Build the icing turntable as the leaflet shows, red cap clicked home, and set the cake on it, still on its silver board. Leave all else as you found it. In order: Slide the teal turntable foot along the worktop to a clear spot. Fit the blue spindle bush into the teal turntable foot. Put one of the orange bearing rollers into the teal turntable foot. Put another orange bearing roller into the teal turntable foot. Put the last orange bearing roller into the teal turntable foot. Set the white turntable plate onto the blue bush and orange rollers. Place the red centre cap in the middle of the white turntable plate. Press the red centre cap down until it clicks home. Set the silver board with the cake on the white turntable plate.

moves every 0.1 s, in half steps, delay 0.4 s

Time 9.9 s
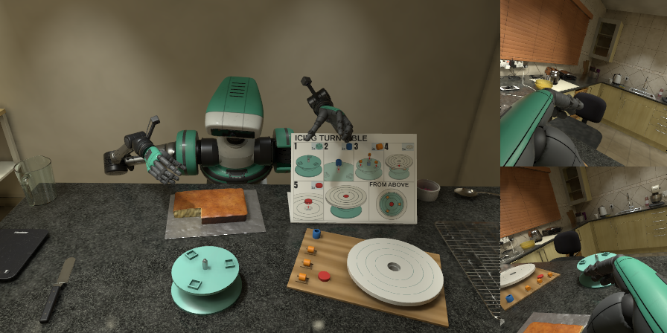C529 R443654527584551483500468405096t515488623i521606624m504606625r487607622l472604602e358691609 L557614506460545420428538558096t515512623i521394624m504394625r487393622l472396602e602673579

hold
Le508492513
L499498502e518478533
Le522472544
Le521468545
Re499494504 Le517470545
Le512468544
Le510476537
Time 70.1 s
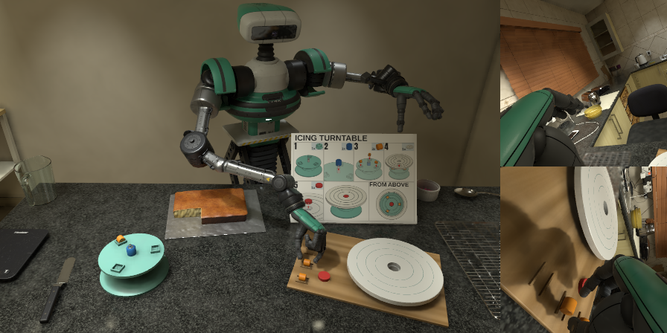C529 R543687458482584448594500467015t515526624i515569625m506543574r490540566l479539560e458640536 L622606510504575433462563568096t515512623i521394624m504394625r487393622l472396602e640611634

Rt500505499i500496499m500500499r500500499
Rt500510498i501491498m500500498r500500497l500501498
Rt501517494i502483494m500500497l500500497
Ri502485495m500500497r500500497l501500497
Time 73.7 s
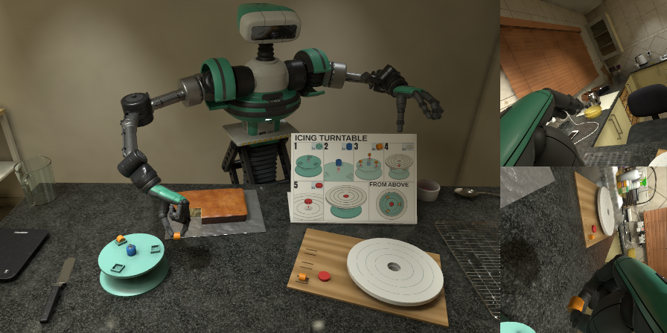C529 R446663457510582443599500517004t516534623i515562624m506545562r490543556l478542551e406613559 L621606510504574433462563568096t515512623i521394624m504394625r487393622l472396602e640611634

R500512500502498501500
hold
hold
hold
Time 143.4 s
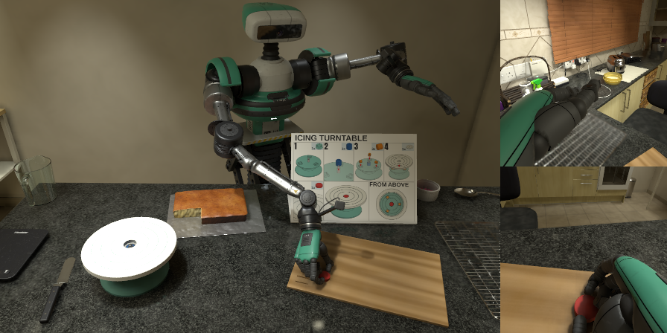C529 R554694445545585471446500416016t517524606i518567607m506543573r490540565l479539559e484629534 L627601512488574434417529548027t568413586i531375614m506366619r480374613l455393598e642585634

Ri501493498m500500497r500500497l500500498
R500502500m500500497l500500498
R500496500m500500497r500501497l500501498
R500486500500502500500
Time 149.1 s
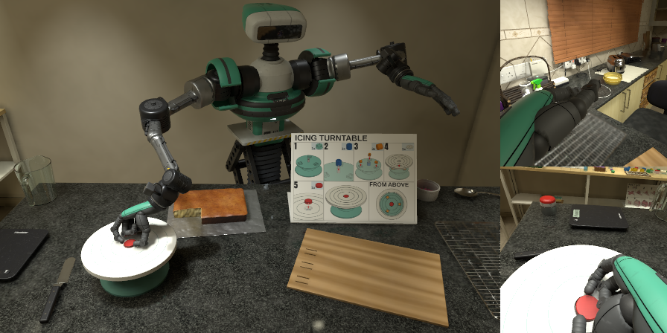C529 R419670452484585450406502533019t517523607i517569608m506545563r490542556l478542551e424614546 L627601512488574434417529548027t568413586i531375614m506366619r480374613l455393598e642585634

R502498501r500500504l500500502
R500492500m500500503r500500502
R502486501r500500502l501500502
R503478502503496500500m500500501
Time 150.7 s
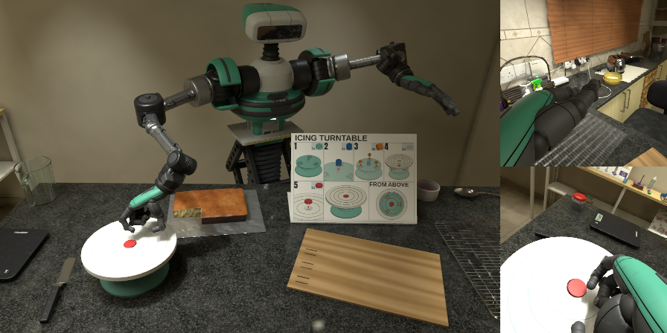C529 R431663458500596471400499494028t516517607i516577608m506544574r490540566l479540559e419610550 L627601512488574434417529548027t568413586i531375614m506366619r480374613l455393598e642585634

hold
hold
Rt504502501i499503501m500500501
Rt527516503i500518506m499499515r500499505l500499501
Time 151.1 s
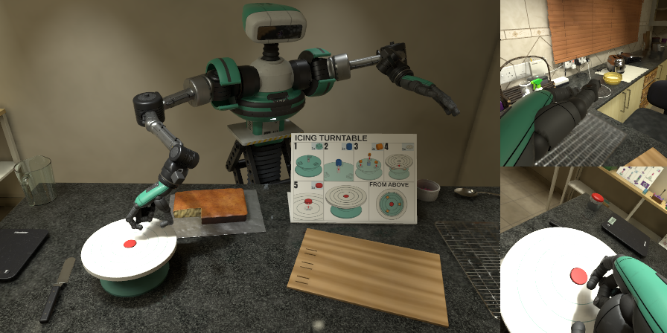C529 R435663460504598480402500481028t516517607i516577608m506544574r490540566l479540559e418609551 L627601512488574434417529548027t568413586i531375614m506366619r480374613l455393598e642585634

Rt546536496i502543503m497529545r498509535l499500516
Rt547554482i506552495m497582543r494551554l492520540
Rt524562469i508541488m499601513r493595531l482563537
Rt494555469i508520489m501575485r495588500l481577512
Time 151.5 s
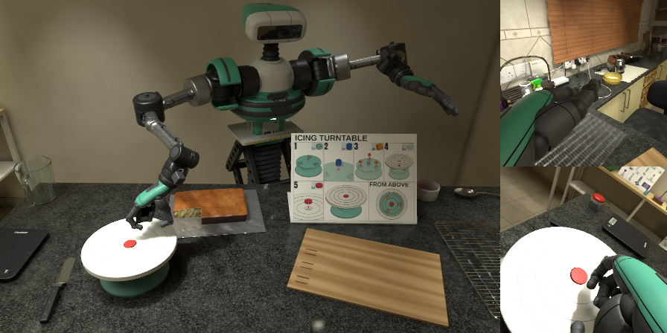C529 R434662460504598480402500481027t524521609i516582611m506543578r490540567l479539560e418609551 L627601512488574434417529548027t568413586i531375614m506366619r480374613l455393598e642585634

Rt486533480i506509492l486558488
Rt492511494i503503497m501507495l496522486
Rt495497506i502494505m500481511r500493504l499503497
Rt492489514i502482515m500424515r503446516l503479511
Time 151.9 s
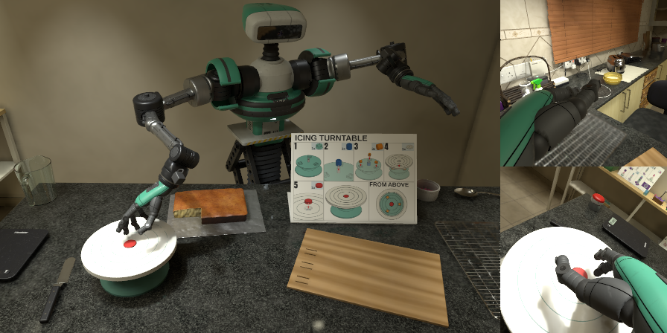C529 R434663460504598480402500481034t571590581i524637604m504641613r483625614l462595604e418609551 L627601512488574434417529548027t568413586i531375614m506366619r480374613l455393598e642585634

Rt483483517i502477517m501397477r506406489l513436506
Rt477483513i502482511m501421443r506416450l518424472
Rt481487507i501490505m501469445r504457443l514447455
Rt489496501i500492504m500497474r501492467l507485460
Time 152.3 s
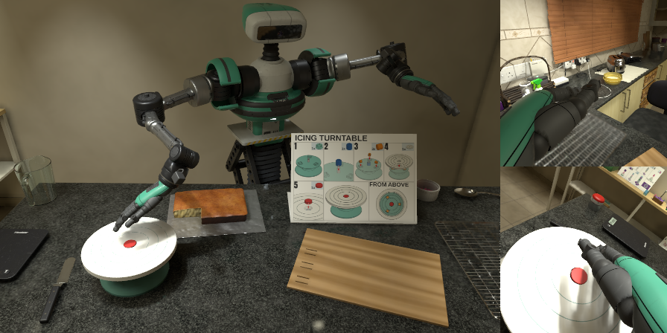C529 R434663460504598480402500481012t557598581i528633607m504618623r484620615l459612595e418609551 L627601512488574434417529548027t568413586i531375614m506366619r480374613l455393598e642585634

Rt497497500m500501493l503500483
Rt500497500m500500497r500501494l501501494
R500502500
R503508500r500500498
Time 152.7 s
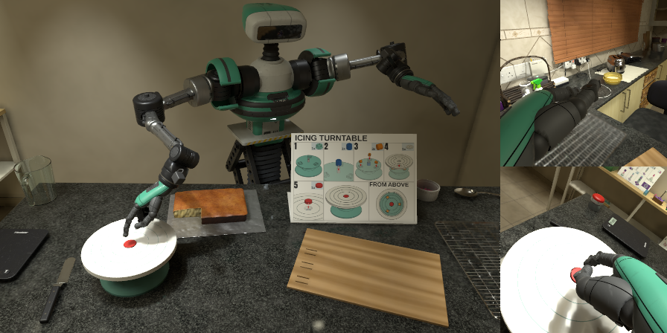C529 R434663460504598480402500481000t533581594i529614619m505540566r490536564l477536560e418609551 L627601512488574434417529548027t568413586i531375614m506366619r480374613l455393598e642585634

R503516500t499500500r500500499
R503522500
R502524501
R502522501e504496495
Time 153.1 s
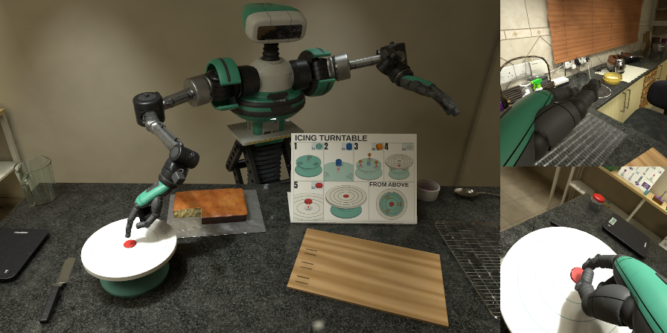C529 R435663460504598480402500481000t533578594i529610622m505540564r490537559l478537555e418610551 L627601512488574434417529548027t568413586i531375614m506366619r480374613l455393598e642585634

R500518500e502494497 Li501497497
R500516500e502498497
R500520500e502508501
R500526500e502510501 Li500497497
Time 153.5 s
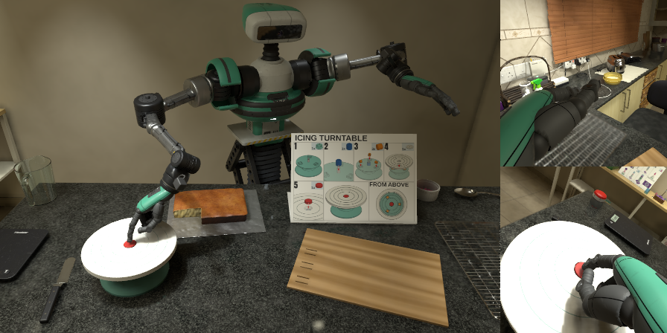C529 R435668460504598480402500481000t532578594i529610622m505540564r490537559l478537554e419610550 L627601512488574434417529548027t568413586i531375614m506366619r480374613l455393598e642585634

R496530499i499497501e502504497
R494534498e502504497
R494534498i498494502
R492536497
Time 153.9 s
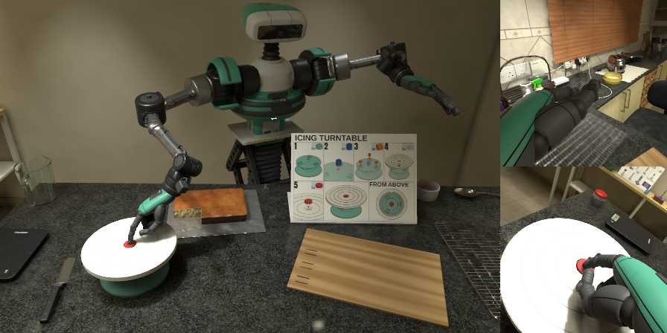C529 R436669460502598478402498481000t532578594i530613620m505540564r490537559l478537554e420610550 L627600513488574434417529547027t568413586i531375614m506366619r480374613l455393598e642585634

R491536498i497491504
Ri497489505
Ri496488505
Ri495487505
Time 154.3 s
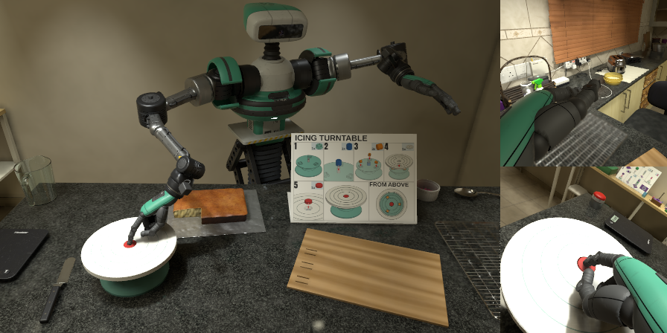C529 R436671460500597476402495482000t532578594i531616618m505540564r490537559l478537554e420611549 L628600513488574434417529547027t568413586i531375614m506366619r480374613l455393598e642585634

Ri495486506
Ri495486506
R491526496i494485506
R491516496i494486505
R492500497i494485505
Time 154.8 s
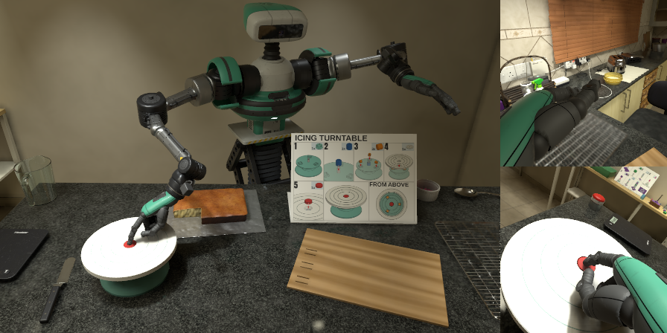C529 R436671460498597476402494482000t532578594i531616619m505540564r490537559l478537554e420611549 L627601513488574434417528547027t568413586i531375614m506366619r480374613l455393598e642585634

R494482498i495485505
R500462500i495486504
R509448502503496492500i497490503
R529444501501488498500i501504499
R553454499499480502500i504510497
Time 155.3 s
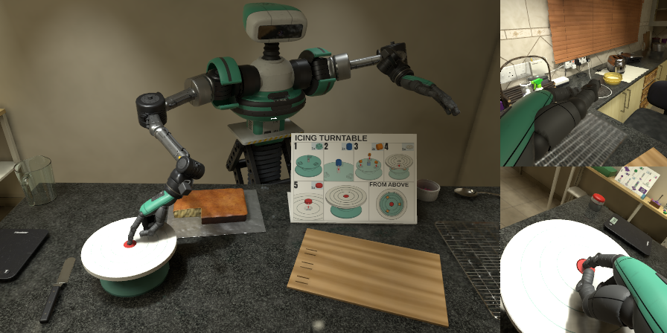C529 R435669460500597477402496482000t532578594i529610621m505540564r490537559l478537554e419610550 L627601512488574434417529548027t568413586i531375614m506366619r480374613l455393598e642585634

R581468498499468504500i504510497
R600476496499460504500
R611482495498456506500
R615482496498454506500
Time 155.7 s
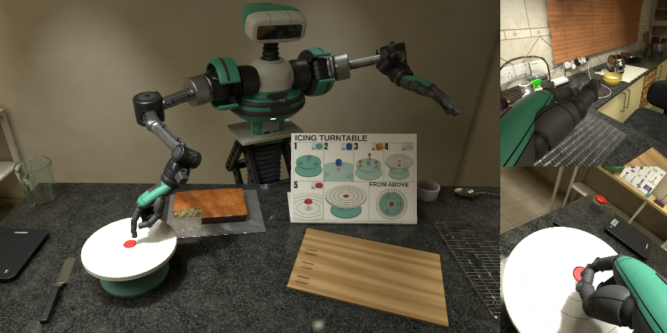C529 R439660460504598479403499476000t532578594i526602624m505540564r490537559l478537554e419608550 L627600512488574434417529548027t568413586i531375614m506366619r480374613l455393598e642585634

R617482497498452506500e529498474
R617482497497452508500e532498474
R617482497495454506500e536498472
R617484497498454506500e539498471
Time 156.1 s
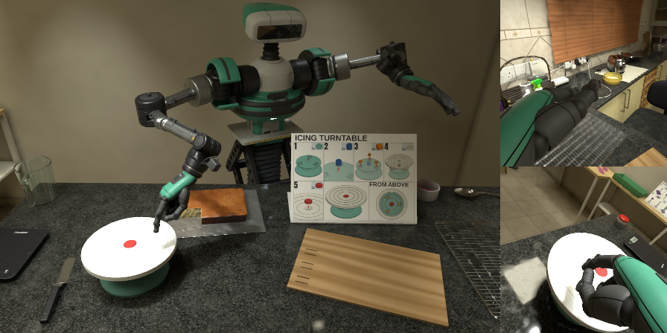C529 R459655459505598479413494451000t532578594i529609622m505540564r490537559l478537554e423609546 L627601512488574434417529548027t568413586i531375614m506366619r480374613l455393598e642585634

R615484496498454506500
R614482497498454506500
R607482497496456505500
R594484497496460505500
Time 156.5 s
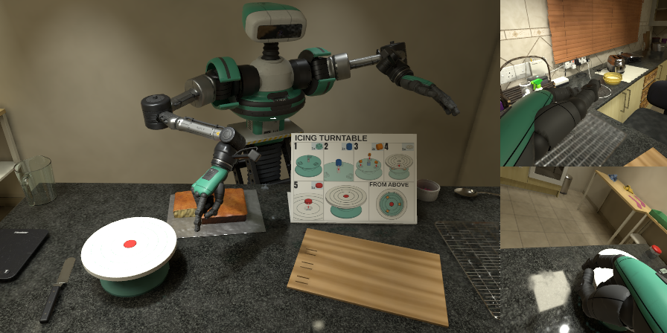C529 R483651458507598479434489425000t532578594i529610622m505540564r490537559l478537554e430608541 L627601512488574434417529548027t568413586i531375614m506366619r480374613l455393598e642585634

R568488498498472503500
R544492498499482502500
R521496498
R507500500
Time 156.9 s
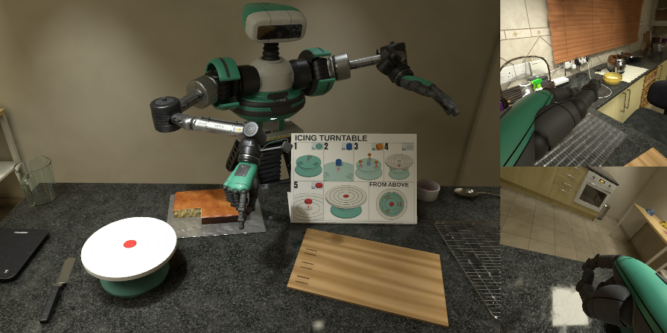C529 R505648458509598480461485409000t532578594i529610622m505540564r490537559l478537554e439609536 L627601512488574434417529548027t568413586i531375614m506366619r480374613l455393598e642585634

hold
hold
hold
Li500498498
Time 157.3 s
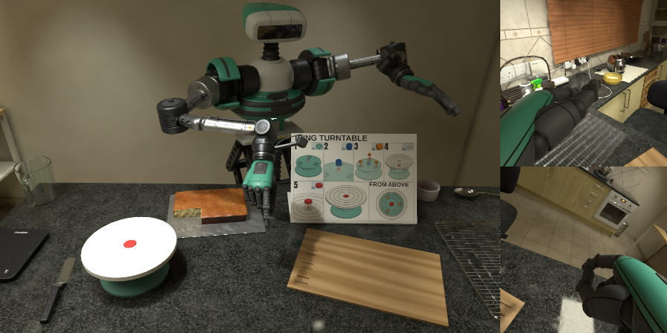C529 R514647457509598481472484405000t532578594i529610622m505540564r490537559l478537554e442609534 L627601512488574434417529548027t568413586i531375614m506366619r480374613l455393598e642585634

Lt500498499i500496497m500499499
Lt496493496i498492493m500494495r500496498l501499499
Lt496490491i497485487m499490493r501491493l502494496
Lt492488491i496484486m499486488r502485488l504492494
Lt491490493i498489489m499488488r503487489l504488490
Lt493495497m499492491r502491492l504492493
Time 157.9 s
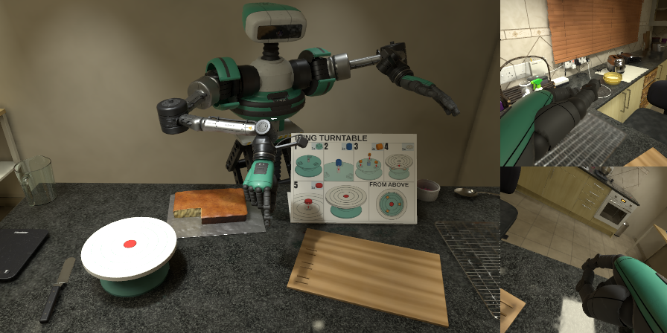C529 R514647458510598481472484405000t532578594i529610622m505540564r490537559l478537554e442609534 L627601512488574434417529548026t567408584i530372612m506362616r480371612l455392598e642585634

Lt494497500i500497496r501496495l502494494
Lt498502503i501498498m500507507r500500499
Lt497508510i502507506m500549524r501527518l501507506
Lt491515515i502521515m501597506r505580517l505542519
